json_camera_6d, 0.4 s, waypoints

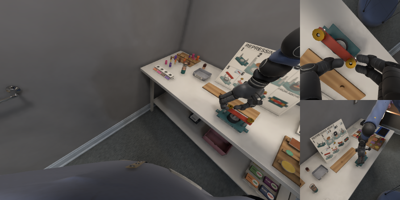R 454 43 567, 1 63 78, -98 -16 13, 30, tips 0 -27 158, 15 26 160, -15 25 160. Base. Camera 545, -1 -63 -77
{"arm": {"position": [0.454, 0.043, 0.567], "rotation": [-0.206, 0.762, -0.614, -0.979, -0.157, 0.133], "gripper": 0.030, "thumb": [0.000, -0.027, 0.158], "index": [0.015, 0.026, 0.160], "middle": [-0.015, 0.025, 0.160]}, "base": [0.000, 0.000, 0.000]}

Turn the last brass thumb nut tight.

{"arm": {"position": [0.454, 0.043, 0.568], "rotation": [0.551, 0.648, -0.527, -0.835, 0.431, -0.342], "gripper": 0.030, "thumb": [0.000, -0.028, 0.158], "index": [0.015, 0.026, 0.160], "middle": [-0.015, 0.026, 0.160]}, "base": [0.000, 0.000, 0.000]}
